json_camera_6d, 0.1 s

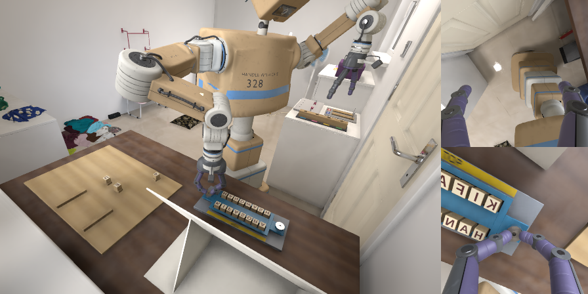R -39 152 698, -10 84 54, -99 -10 -2, 9, tips 0 -12 143, 0 14 144. L 469 -208 788, -10 84 54, -84 22 -50, 126, tips 0 75 146, 0 -74 147. Base. Camera 1292, 10 -84 -54
{"right": {"position": [-0.039, 0.152, 0.698], "rotation": [-0.034, 0.540, -0.841, -0.995, -0.100, -0.024], "gripper": 0.009, "thumb": [0.000, -0.012, 0.143], "index": [0.000, 0.014, 0.144]}, "left": {"position": [0.469, -0.208, 0.788], "rotation": [0.539, 0.497, -0.680, -0.836, 0.224, -0.500], "gripper": 0.126, "thumb": [0.000, 0.075, 0.146], "index": [0.000, -0.074, 0.147]}, "base": [0.000, 0.000, 0.000]}

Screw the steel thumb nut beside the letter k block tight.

{"right": {"position": [-0.038, 0.155, 0.700], "rotation": [-0.534, 0.416, -0.736, -0.840, -0.358, 0.407], "gripper": 0.000, "thumb": [0.000, 0.011, 0.130], "index": [0.000, -0.023, 0.121]}, "left": {"position": [0.468, -0.208, 0.788], "rotation": [0.539, 0.496, -0.680, -0.837, 0.224, -0.500], "gripper": 0.126, "thumb": [0.000, 0.075, 0.146], "index": [0.000, -0.074, 0.147]}, "base": [0.000, 0.000, 0.000]}
